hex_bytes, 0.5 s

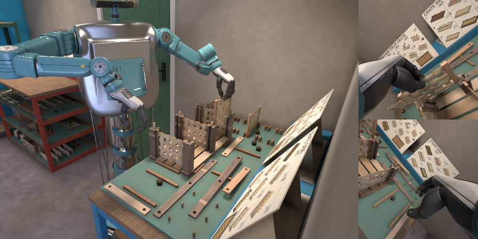R -155 376 747, 0 100 1, 92 0 -40, 50, tips 15 14 125, 21 79 126, 4 79 126. L 221 368 1044, 3 100 -6, -84 6 54, 1, tips 15 -37 124, 24 -52 126, 7 -54 125. Base. Camera 655, 1 43 91, 100 -2 0

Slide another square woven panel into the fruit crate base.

8008008008008008007B58008008008008008008008008007E0840BFF800800800FFF8008008008008008007FE7F180D800800800
